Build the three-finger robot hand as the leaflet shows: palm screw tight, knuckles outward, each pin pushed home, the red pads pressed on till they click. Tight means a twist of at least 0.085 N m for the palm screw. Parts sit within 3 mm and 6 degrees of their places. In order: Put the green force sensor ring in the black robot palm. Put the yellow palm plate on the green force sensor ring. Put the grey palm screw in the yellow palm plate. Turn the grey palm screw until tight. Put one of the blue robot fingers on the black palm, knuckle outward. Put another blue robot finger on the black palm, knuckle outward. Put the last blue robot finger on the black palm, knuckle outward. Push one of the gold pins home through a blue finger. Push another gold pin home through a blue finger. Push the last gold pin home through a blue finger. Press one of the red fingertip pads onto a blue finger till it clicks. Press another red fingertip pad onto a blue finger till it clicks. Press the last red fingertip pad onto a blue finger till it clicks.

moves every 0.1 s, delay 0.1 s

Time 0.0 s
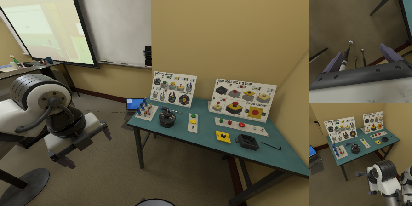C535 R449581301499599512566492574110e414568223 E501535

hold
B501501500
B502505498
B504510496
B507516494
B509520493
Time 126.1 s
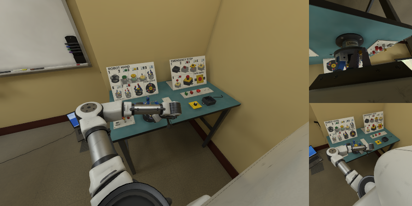C541 R496631371450574545434501425011e439573319 E474541

R495499500
R495499500
R496498501
R496498501
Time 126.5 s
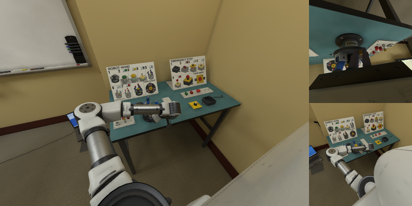C541 R495630370450574545434501425011e438573319 E474541

R497498502
R497498502
R497500502
R497502502
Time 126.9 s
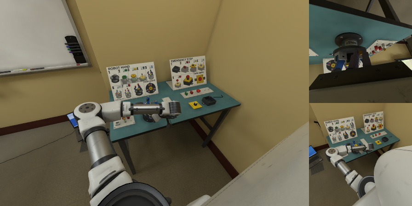C541 R495630370450574545434501425011e438573319 E474541

hold
hold
R497501501
R498501502
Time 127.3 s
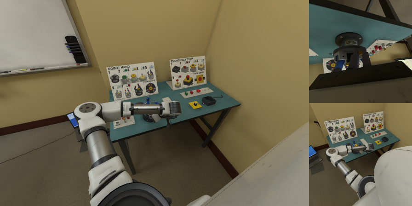C541 R495630370450574545434501425011e438573319 E474541

R498501503
hold
R499501504
R500501505
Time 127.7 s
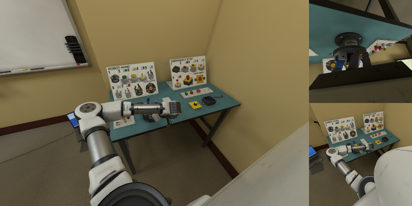C541 R495630370449574544434500425011e439573319 E474541

hold
R498502503
R498502503
R499503503
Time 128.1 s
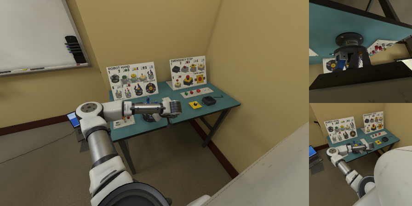C541 R496630371449574544434500424011e439574320 E474541

hold
R498504503
R497504502
R497504501
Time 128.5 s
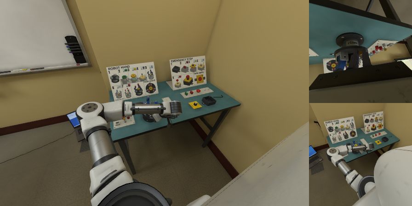C541 R496631371449574545434500425011e439574320 E474541

R496503500
R495501500
R495501499
hold
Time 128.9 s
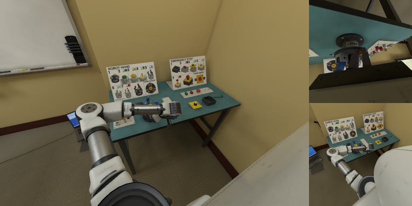C541 R495631371450574545434501425011e438574319 E474541

R496500500
R496499500
R495499500
R496499501
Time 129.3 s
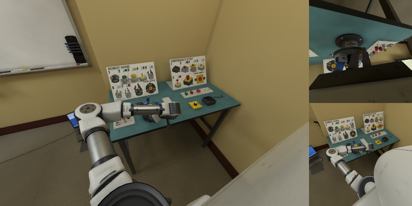C541 R495631370450574545434501425011e438574319 E474541

R496498501
hold
R497499501
R498500502
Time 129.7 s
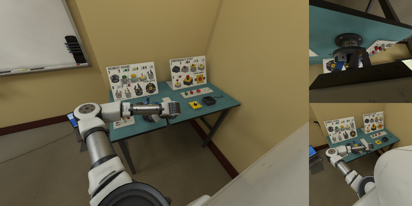C541 R495630370450574545434501425011e438574319 E474541

R498501502
R498501502501500500500
hold
hold
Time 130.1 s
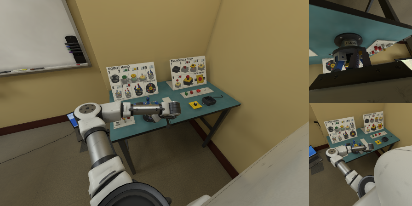C541 R495630370450574545434501425011e438574319 E474541

hold
R497501502
R497501502500500501500
hold
R498500502
hold
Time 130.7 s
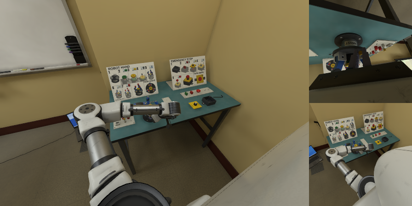C541 R495630370450574545434500425011e438574319 E474541

R498499503
R498498503
hold
R499498503
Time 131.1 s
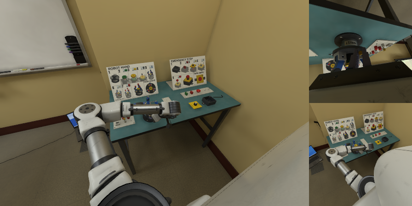C541 R495630370450574544434500425011e438574319 E474541

R500498504
hold
R499500504
hold
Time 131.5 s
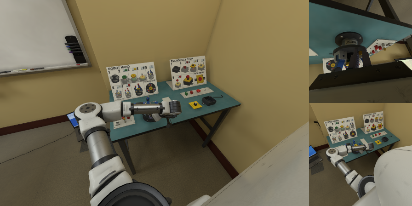C541 R495629371450574544434500425011e438574319 E474541

R498500502
hold
R497500502500500501500
hold
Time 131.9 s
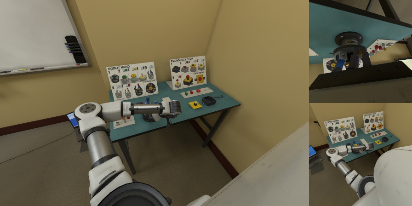C541 R495629371450574544434500425011e438574319 E474541

hold
R498501502
R499501503
R499502503
R499502504
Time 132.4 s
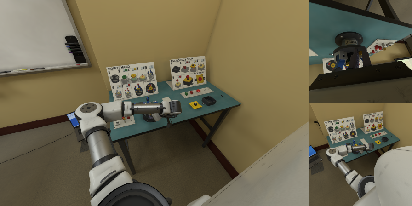C541 R495630371449574544434499425011e439574320 E474541

R498503504
R499503503
R498504503
hold
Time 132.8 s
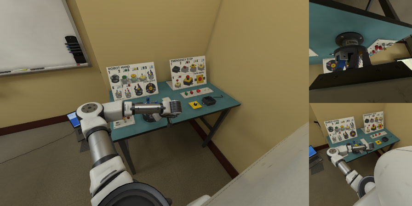C541 R496630371449574544434500425011e439574320 E474541

R498503502
R497503501
hold
R496503501
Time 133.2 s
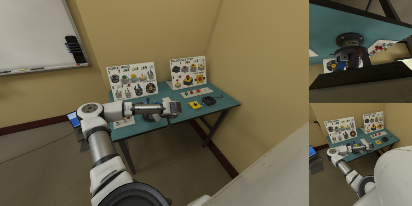C541 R496631371449574544434500425011e439575320 E474541

R496502500
R496502500
R496502500
R495502500
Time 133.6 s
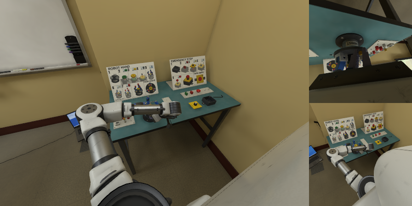C541 R495631371450574545434500425011e439575319 E474541

R495501500
hold
R496500500
R495500500
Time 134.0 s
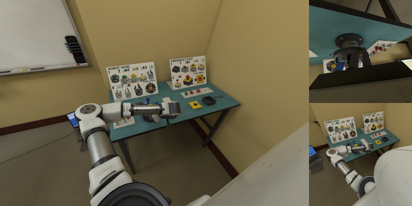C541 R495631370450574544434500425011e438575319 E474541

R495499500
R496498501
hold
R497498501
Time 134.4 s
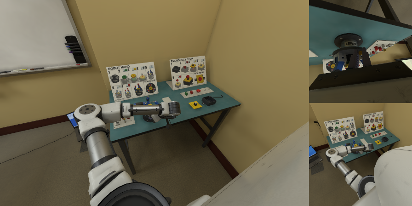C541 R495631370450574544434500425011e438575319 E474541

R497499501
R497500502
hold
hold
R497501502501500500500
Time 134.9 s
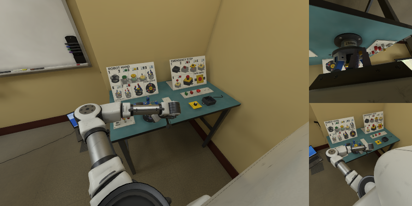C541 R494630370449574544434500425011e438575319 E474541

R498500503
R498499503
hold
R498500502501500501500
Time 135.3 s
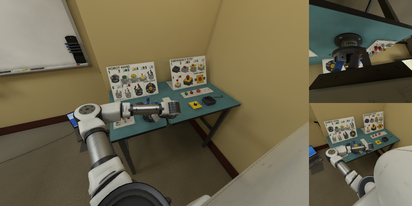C541 R495630370450575544434500425011e438575319 E474541

hold
R497501502
R497501502500500501500
R498500502
hold
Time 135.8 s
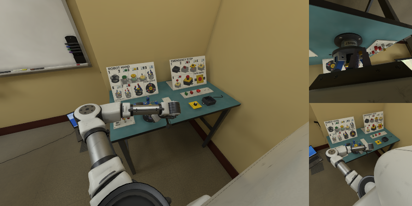C541 R494630370450574544434499425011e438575319 E474541

R499499504
R499498504
R499499504
R498501502
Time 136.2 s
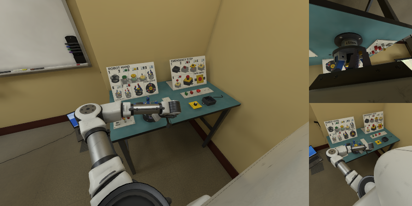C541 R495630371449575543434499425011e438575319 E474541

R498501502501500501500
hold
R497501502500500501500
hold
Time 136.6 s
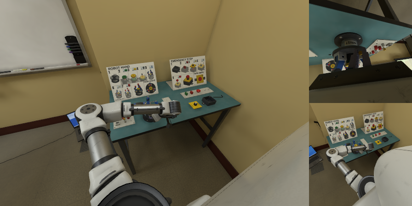C541 R495630371449574544434499425011e438575319 E474541

R498501503500500501500
R499501504
hold
R498502503
R497502502500500501500
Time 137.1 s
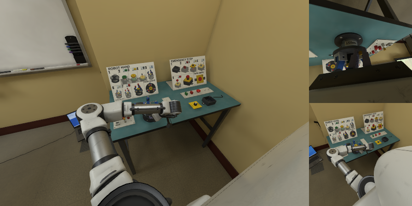C541 R495630371448574543434498425011e439575320 E474541

R497501502499500502500
R498501502500500501500
R498502502502500499500
R497501502503500498500
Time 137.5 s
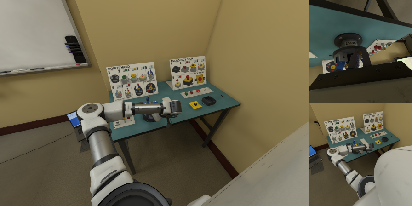C541 R495630371448574543434497425011e439575320 E474541

hold
R497501501499500501500
R497501501498500503500
R497500501
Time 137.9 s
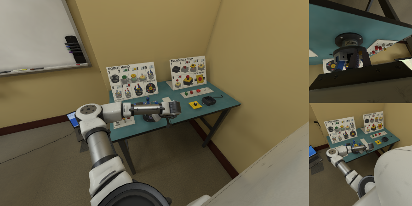C541 R495630371449574543434498425011e439575320 E474541

R497500502501499500500
R497499502503499498500
R496499501
R497499501500500501500
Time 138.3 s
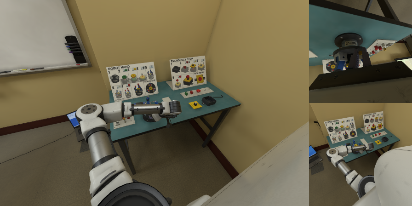C541 R495630371450574544434500425011e438576319 E474541

R498500502499500503500
R498501503
hold
hold
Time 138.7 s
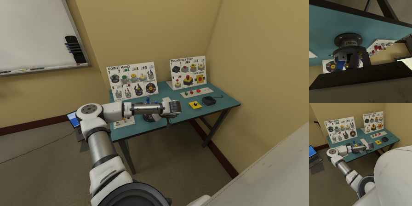C541 R495630371448574543434497425011e439575320 E474541

R497500502
R497500502500500501500
R498500503
R499500503502500500500
R498500504503500498500
R498501503
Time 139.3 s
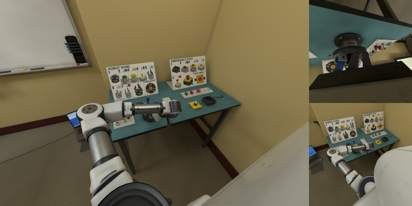C541 R495630371449574543434498425011e439576319 E474541

R498501502501500501500
R498500502499500503500
R497500502
hold
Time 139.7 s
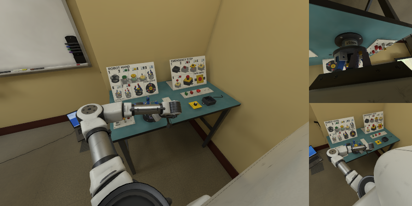C541 R495630371448574542434497425011e439576320 E474541

hold
R497500502500500501500
R497500502499500502500
R497501501
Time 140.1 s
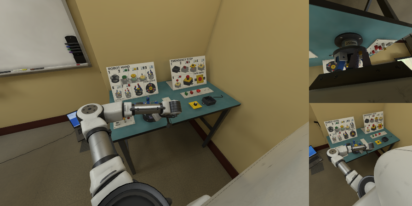C541 R495630371448574542434496425011e439576320 E474541

R496502501502499500500
R496502501504499498500
hold
R496501501500500501500
